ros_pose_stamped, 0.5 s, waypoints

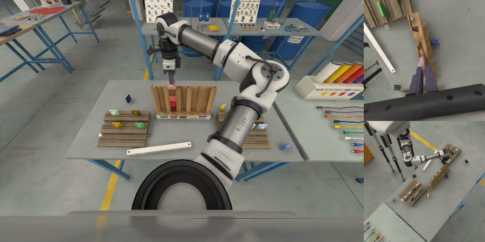R 754 51 271, 0 0 -100, 100 -2 0, 7. Base. Head 0 54. Camera 243 0 645, 58 0 -81, 0 -100 0
pose: {position: {x: 0.7537, y: 0.0513, z: 0.2711}, orientation: {x: -0.713, y: -0.701, z: 0.001, w: 0.000}}
gripper: {position: 0.0070}
base: {forward: 0.0000, left: 0.0000, turn_left: 0.000}
head: {pan: 0.001, tilt: 0.950}

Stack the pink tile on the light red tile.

pose: {position: {x: 0.7540, y: 0.0512, z: 0.2503}, orientation: {x: -0.713, y: -0.701, z: 0.000, w: 0.000}}
gripper: {position: 0.0360}
base: {forward: -0.0001, left: 0.0001, turn_left: 0.000}
